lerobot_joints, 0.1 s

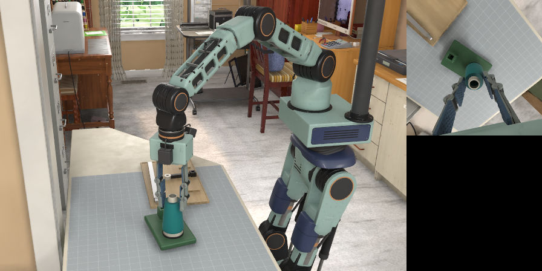R joints -33 57 4 62 -4 62 -23, 554 368 120, -1 0 -100, -86 50 0, 45. Torso joints 442. Base. Camera 715 1489 791, -19 -90 -39, -98 20 2
{"j1.pos": -32.8, "j2.pos": 56.7, "j3.pos": 4.3, "j4.pos": 61.9, "j5.pos": -4.0, "j6.pos": 62.1, "j7.pos": -22.6, "grip.pos": 32, "t1.pos": 442.2, "forward.pos": 0.0, "left.pos": 0.0, "turn_left.pos": 0.0}

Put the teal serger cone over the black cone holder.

{"j1.pos": -32.8, "j2.pos": 56.8, "j3.pos": 4.3, "j4.pos": 62.0, "j5.pos": -4.0, "j6.pos": 61.9, "j7.pos": -22.6, "grip.pos": 51, "t1.pos": 442.1, "forward.pos": -0.2, "left.pos": -0.2, "turn_left.pos": 0.0}
